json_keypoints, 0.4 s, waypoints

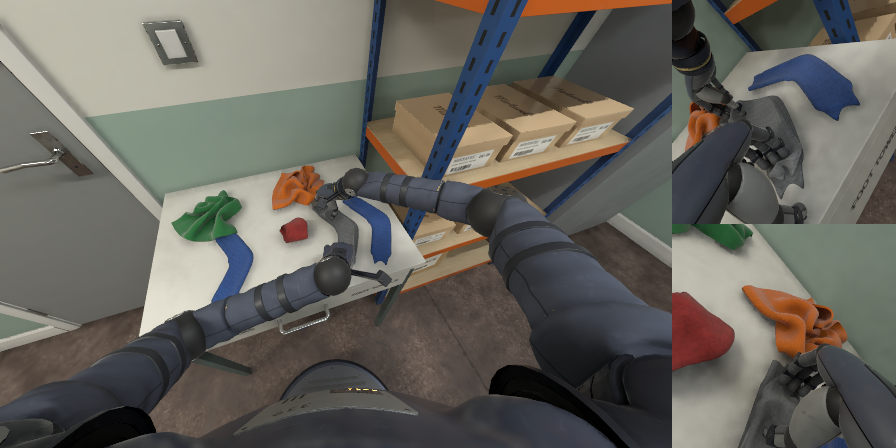R 642 -21 821, 1 1 -100, 80 60 2, 44, tips 15 17 124, 21 76 125, 4 76 125, -13 77 122, -27 79 109. L 418 -56 820, 4 -1 -100, -97 23 -5, 55, tips 15 -12 124, 21 -81 125, 4 -81 125, -13 -82 121, -28 -84 109. Base. Head -5 52. Camera 125 -7 1408, 61 -5 -79, -9 -100 0
{"right": {"points": [640.7, -22.4, 941.0, 616.7, -40.0, 820.5, 668.0, -1.7, 821.7], "thumb": [15.3, 17.0, 124.0], "index": [20.9, 75.9, 124.9], "middle": [4.1, 76.2, 125.4], "ring": [-12.6, 76.8, 121.7], "little": [-27.2, 78.5, 109.3]}, "left": {"points": [412.6, -54.8, 940.3, 381.7, -47.3, 818.7, 454.3, -64.2, 822.1], "thumb": [14.9, -11.8, 123.9], "index": [21.2, -81.5, 125.3], "middle": [4.0, -81.4, 125.2], "ring": [-12.7, -81.6, 121.3], "little": [-27.9, -83.9, 109.1]}, "base": [0.0, 0.0, 0.000], "head": [-0.088, 0.907]}

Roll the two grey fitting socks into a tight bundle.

{"right": {"points": [645.0, -19.0, 940.7, 621.1, -36.7, 820.1, 672.4, 1.7, 821.4], "thumb": [15.2, 17.2, 124.0], "index": [20.9, 75.8, 124.9], "middle": [4.3, 76.7, 124.6], "ring": [-12.6, 77.3, 121.7], "little": [-27.1, 78.3, 109.7]}, "left": {"points": [407.4, -53.5, 940.0, 376.3, -46.1, 818.5, 449.0, -63.0, 821.8], "thumb": [14.9, -11.9, 123.9], "index": [20.8, -82.2, 124.8], "middle": [3.8, -81.0, 124.8], "ring": [-12.8, -81.1, 121.5]}, "head": [-0.086, 0.907]}
